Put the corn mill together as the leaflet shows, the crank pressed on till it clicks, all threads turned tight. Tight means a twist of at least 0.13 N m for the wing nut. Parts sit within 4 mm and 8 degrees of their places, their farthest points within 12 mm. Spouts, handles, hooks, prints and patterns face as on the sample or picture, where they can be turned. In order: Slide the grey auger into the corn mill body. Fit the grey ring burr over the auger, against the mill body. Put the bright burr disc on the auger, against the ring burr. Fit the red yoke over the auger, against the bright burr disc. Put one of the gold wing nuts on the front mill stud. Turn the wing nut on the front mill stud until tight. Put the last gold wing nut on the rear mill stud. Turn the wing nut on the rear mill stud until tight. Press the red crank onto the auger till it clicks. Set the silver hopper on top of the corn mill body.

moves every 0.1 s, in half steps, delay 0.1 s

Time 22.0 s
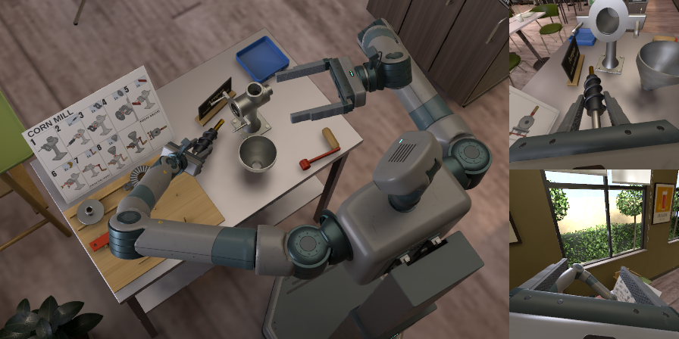C566 R525811437403509478481527594128e601861513 L473964482539567564585500448047e435867372

L503492498503500498500
hold
L503500498
L503510498
L505528497
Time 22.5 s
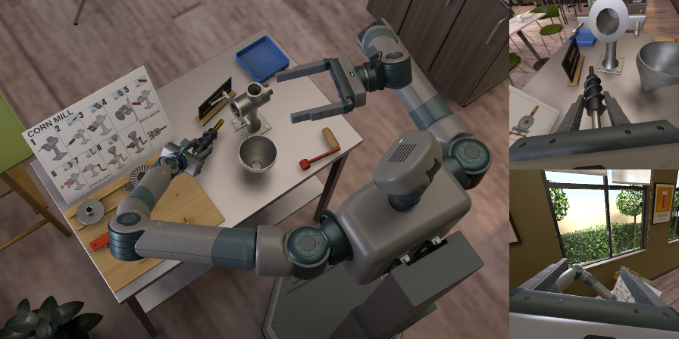C566 R525811437403509478481527594128e601861513 L473964482539566564585500448047e435869372

L505542497
L503544498
L503538498
L503528498
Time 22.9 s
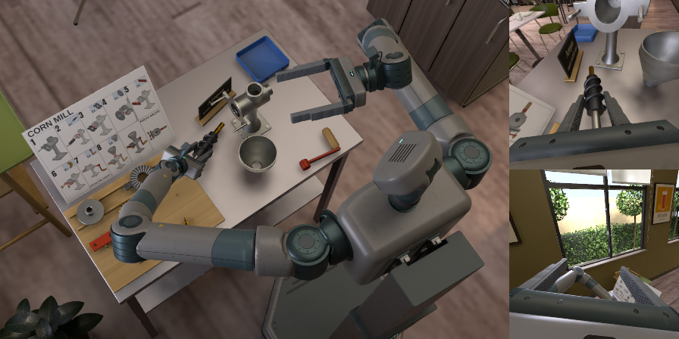C566 R525811437403509478481527594128e601861513 L473972482539566564585499448047e436876372

L506520498
L505516497
L504516495498498501500
hold
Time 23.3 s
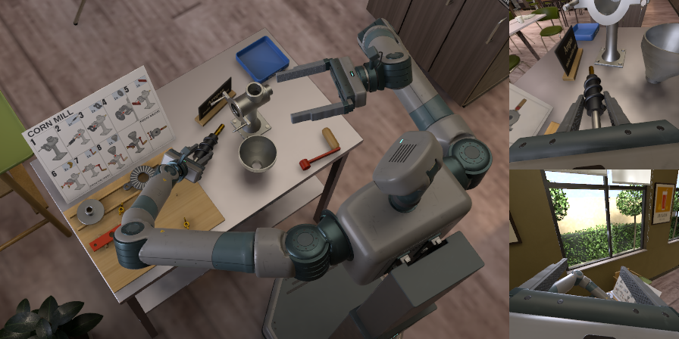C566 R526811436403509478481527595128e601861513 L473975482540563566585500448047e437882369

L503518498492500503511
hold
hold
hold
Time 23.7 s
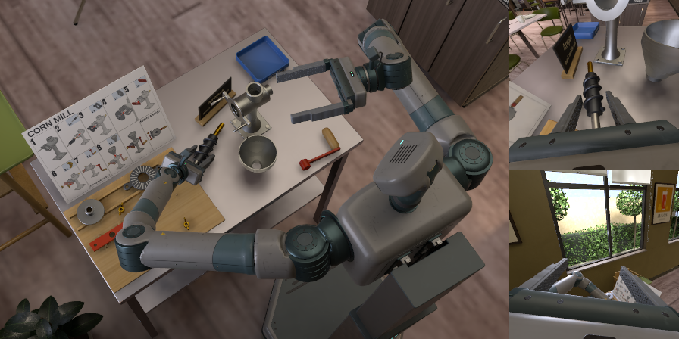C566 R525811437403509478481527594128e601861513 L473977482540564566586500448058e437882370

hold
L506496501
L508498504
L512498514
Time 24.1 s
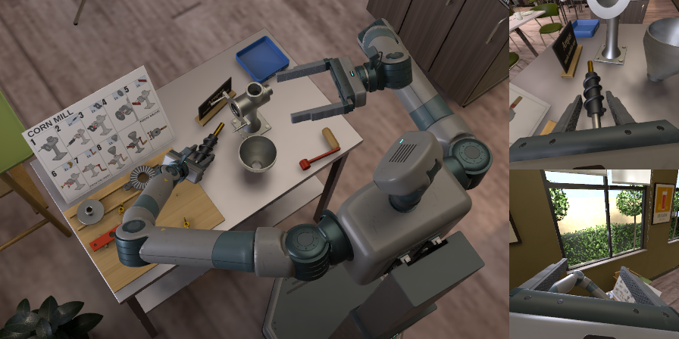C566 R526811437403509478481527594128e601861513 L473977482539565565586500448058e437881372

L514498520
L514498520
L512498514
hold
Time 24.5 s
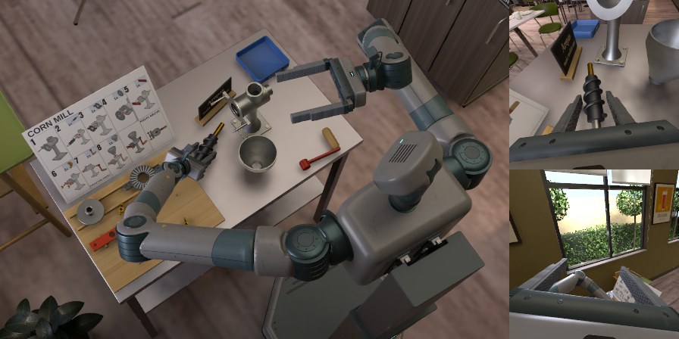C566 R525811437403509478481527594128e601861513 L475977485540565565586499448058e438880376

hold
L503498501
L503498501500500500460
L503498501498500501460
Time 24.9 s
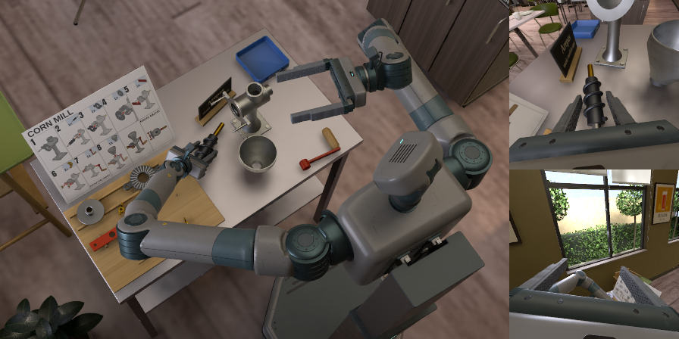C566 R525811437403509478481527594128e601861513 L476977486540565565586500448053e438881376

L504496499498500501460
L504496499498500501490
L504496499500500500490
L504496499500500500490
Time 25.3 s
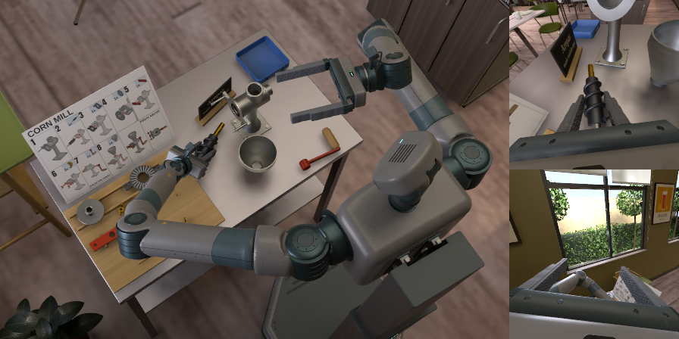C566 R525811437403509478481527594128e601861513 L476977486539565565586499448047e438880376

hold
L502494499
L502490499
L501482497
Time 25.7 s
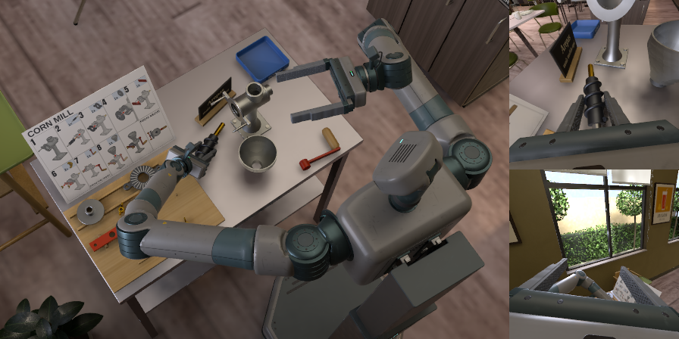C566 R525811437403509478481527594128e601861513 L476977486539565565586499448047e438880377

L499470496
L498452497501500502500
L498442497
L497434495
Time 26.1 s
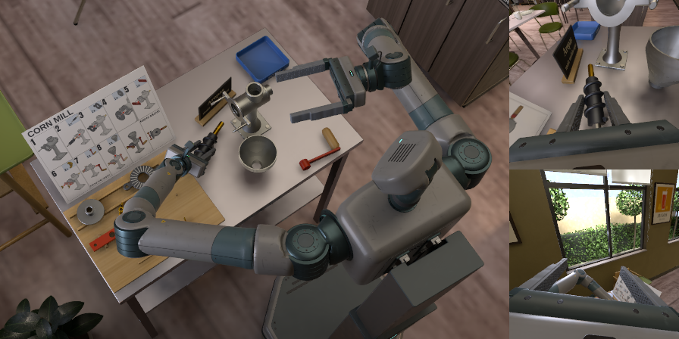C566 R525811437403509478481527594128e601861513 L475972485539566564586500448047e437875376

L495438493
L497450495
L499464496
L502478496
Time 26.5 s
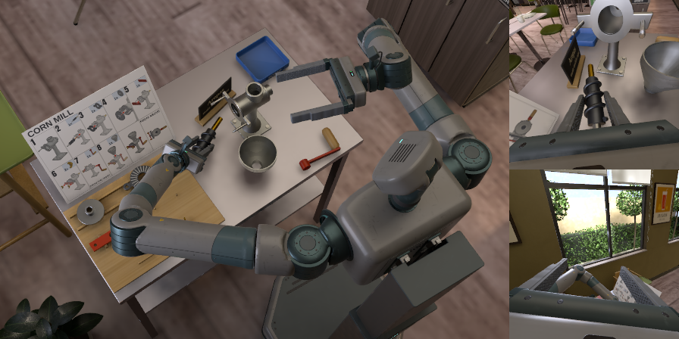C566 R525811437403509478481527594128e601861513 L474965485539566564586500448047e436869375

hold
hold
hold
L501482497502506499500
L498470494502512499500
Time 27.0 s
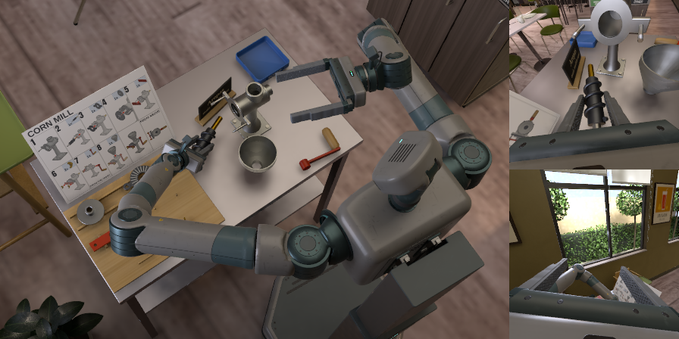C566 R525811437403509478481527594128e601861513 L474964485540566564585500448047e435868374

L496450491503520498500
L494432487503530498500
L491416484506538498500e498494489
L489406484506542498500e498486501
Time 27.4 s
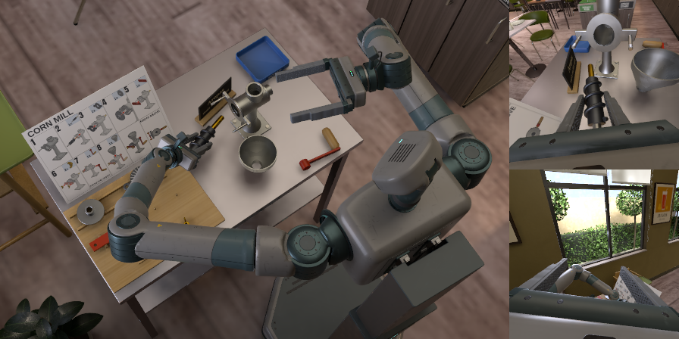C566 R525811437403509478481527594128e601861513 L473955483550565557576499435047e435868370

L496408488506542498500e500482510
L505416494503538498500
L525436507502528499500
L541454520502518499500
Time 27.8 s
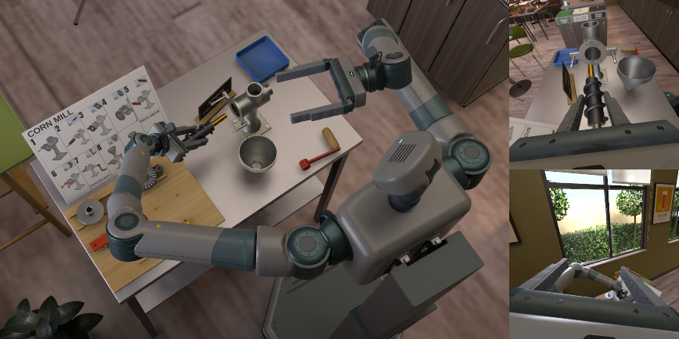C566 R525811437403509478481527594128e601861513 L472943482561563547561500421047e435865371

L557474533
L563484539
L564490541
L559492537
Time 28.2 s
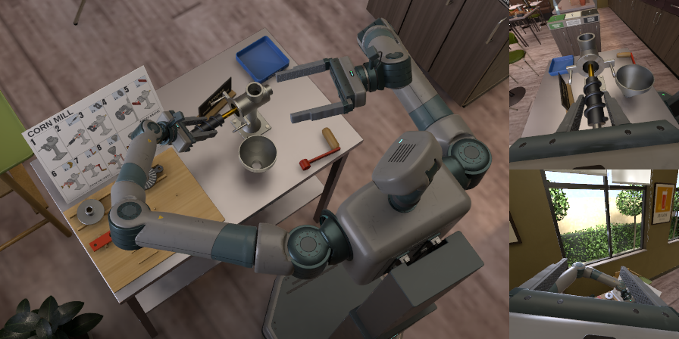C566 R525811437403509478481527594128e601861513 L480939487564563544556500417047e436863378

L548492527
L532492519
L518492509
hold
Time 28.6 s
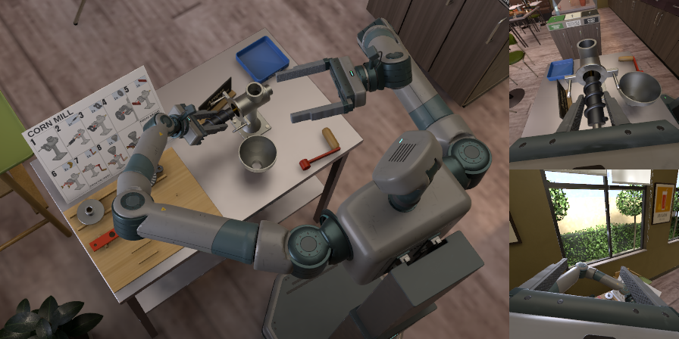C566 R525811437403509478481527594128e601861513 L488939492564563544556500417047e437863384

hold
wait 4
L504494499
L508494502
L512494504
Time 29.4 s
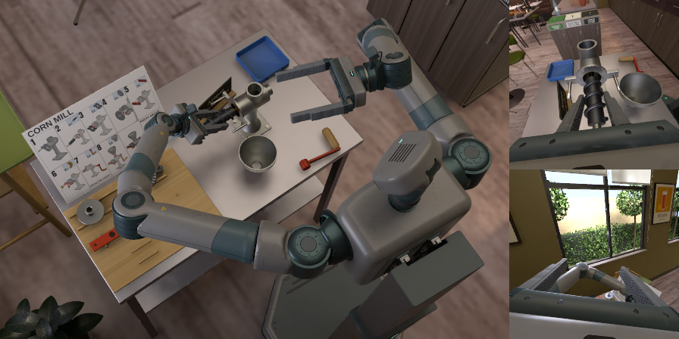C566 R525811437403509478481527594128e601861513 L488939493564563544556500417047e437863385

L515494504
L516494506
L516492506
L515492507e506496523
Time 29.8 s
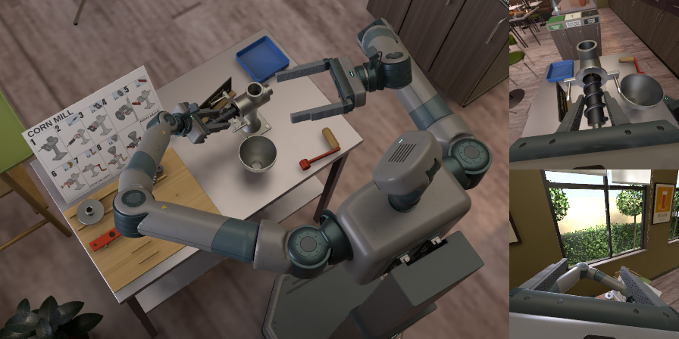C566 R525811437403509478481527594128e601861513 L490940494564563544556500417047e438863386

L513492505e505496521
L513492505e504498517
L515494504
L516490506
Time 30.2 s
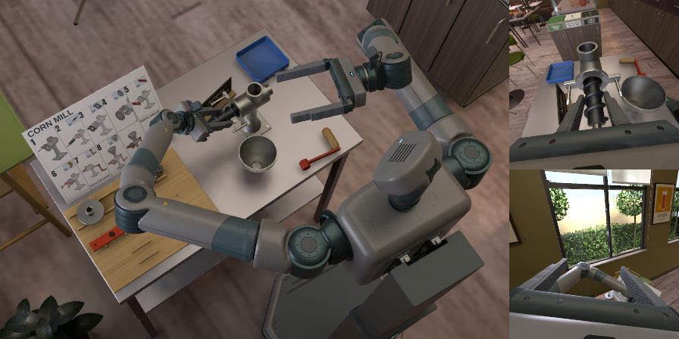C566 R525811437403509478481527594128e601861513 L492940495564563544556500417047e438862388

L516492506
L515494507
L515494507
L515494507
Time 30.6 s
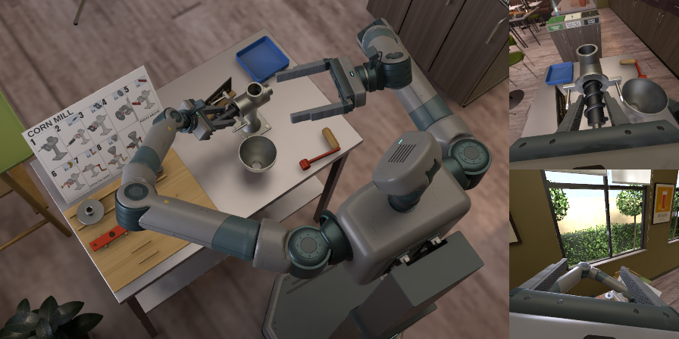C566 R525811437403509478481527594128e601861513 L494940496564563544556500417047e439862390

L515492507
L515492504
L515492504
L515494504
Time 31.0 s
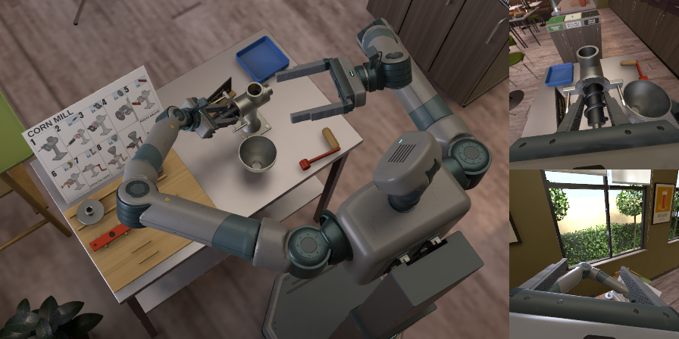C566 R525811437403509478481527594128e601861513 L496940498564563544556500417047e439862392

L512494504
hold
hold
hold
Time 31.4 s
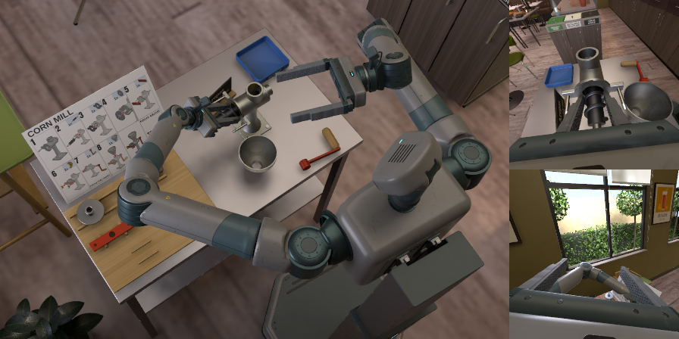C566 R525811437403509478481527594128e601861513 L498940499564563544557500418047e439862392

L506496501500502500515
hold
hold
L500502500
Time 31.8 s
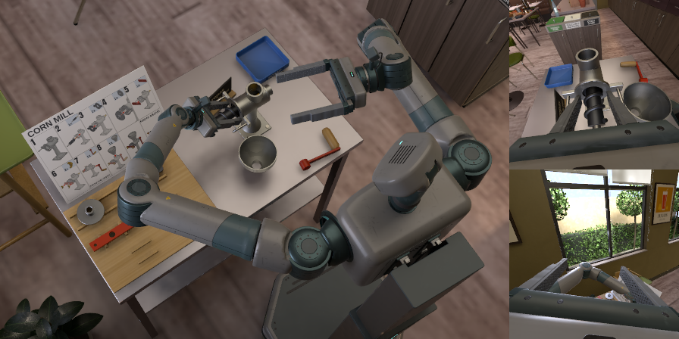C566 R525811436403509478481527595128e601861513 L498939499564563544556500417061e440862393

L495502496
L484504487
L470504474
L459504465
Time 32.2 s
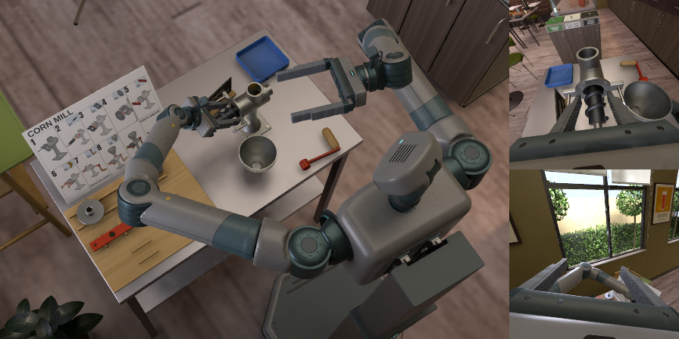C566 R526811437403509478481527594128e601861513 L495940498564563543556500417062e439863391

L450502459
L447504459
L451504464
L463502472e495502479
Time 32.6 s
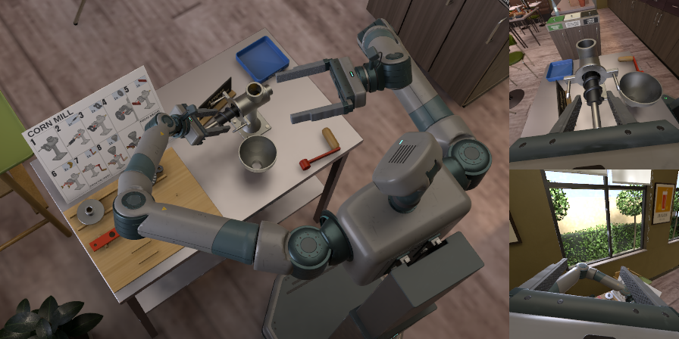C566 R525811437403509478481527595128e601861513 L487940492564563544556500417062e437864385

L474500479
L486498487
hold
hold
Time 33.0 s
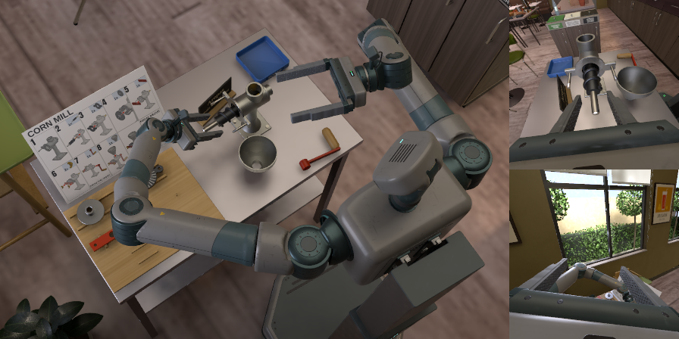C566 R525811437403509478481527594128e601861513 L483941488564563543556500417062e436864381

hold
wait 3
L503496498500500500482
L499494496
L497490495500500500462
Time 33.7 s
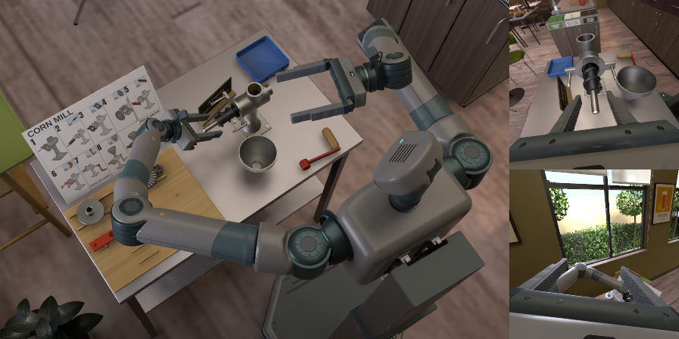C566 R525811437403509478481527594128e601861513 L482941488564563543556500417060e436864381

hold
L501494497
hold
hold
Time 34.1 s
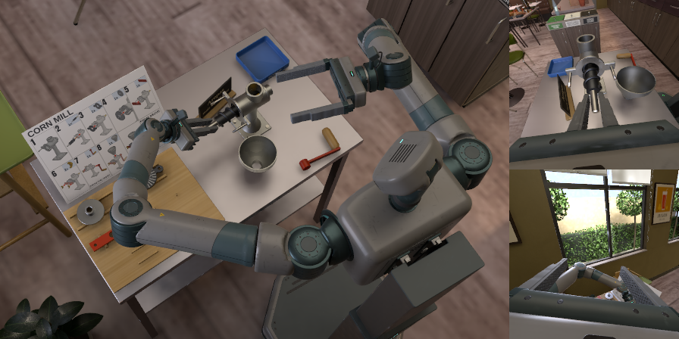C566 R525811437403509478481527594128e601861513 L482940488565563543556500417022e436864380

L508498502
L511498505
L515498507
L515496507
L517496507
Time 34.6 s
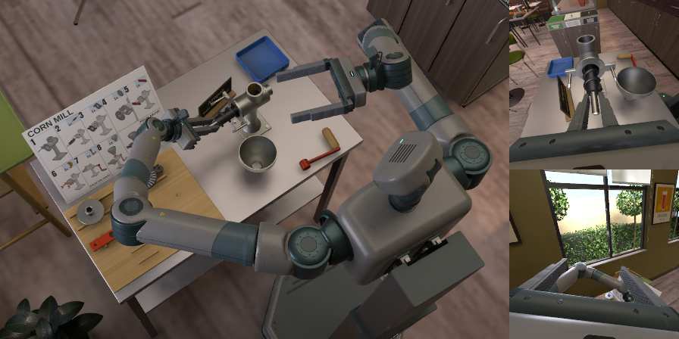C566 R525811437403509478481527594128e601861513 L483940489564563543556500417022e436864381

L518496509
L520496511
L520496511
L521496510
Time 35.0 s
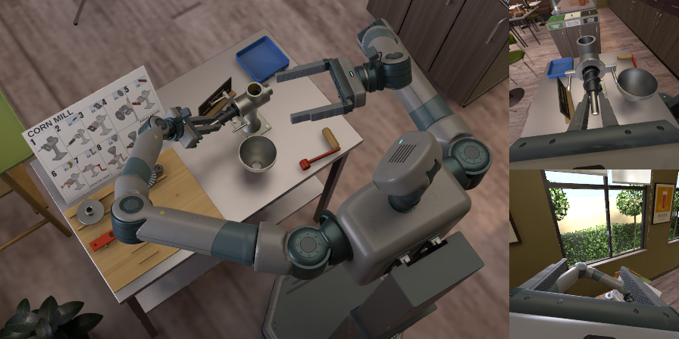C566 R525811437403509478481527594128e601861513 L485940490564563543556500417022e437864382

L520496508
L517498507
L518496509
L522496511500500500500
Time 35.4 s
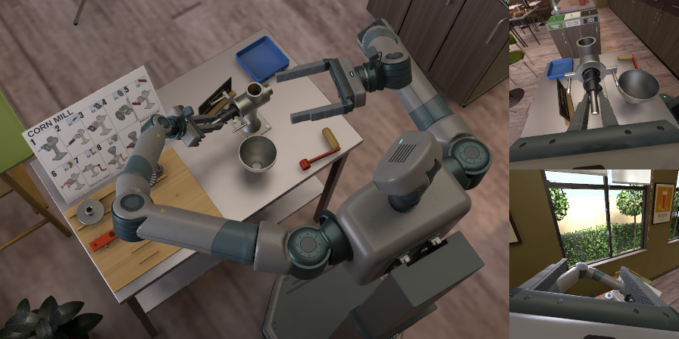C566 R525811437403509478481527594128e601861513 L486940491564563543556500417022e437864383

L526496513
L530496516
L507496500500500500500
hold
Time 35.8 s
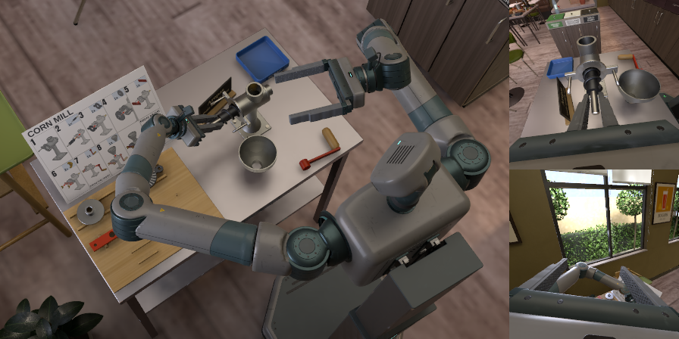C566 R525811436403509478481527594128e601861513 L486940491564564543556500417022e437863384

hold
hold
hold
hold
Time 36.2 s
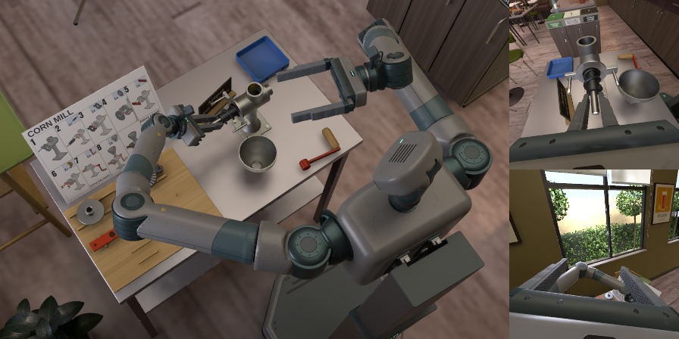C566 R526811437403509478481527594128e601861513 L486940491564564543556500417022e437863384

L511496502502500499478
hold
L513496501
hold
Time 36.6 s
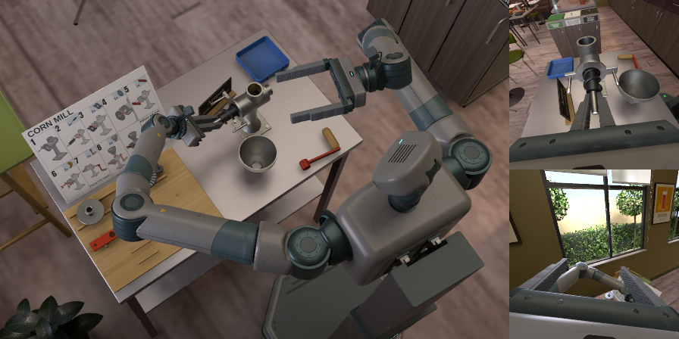C566 R525811437403509478481527594128e601861513 L486940491563564543556500417016e437863383

hold
L513498501502500496500
L514498503504500495500
L514498503
L514498503504502495500
L515500504505502494500
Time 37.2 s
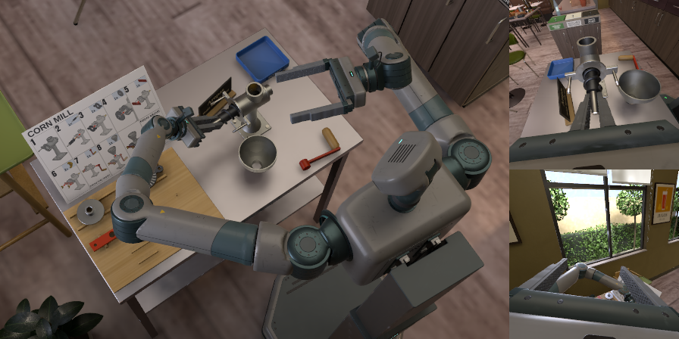C566 R525811437403509478481527594128e601861513 L486940491564563544557500418016e437864383

L515500504504502492500
L515500504506502491500
hold
L516498506504502495500
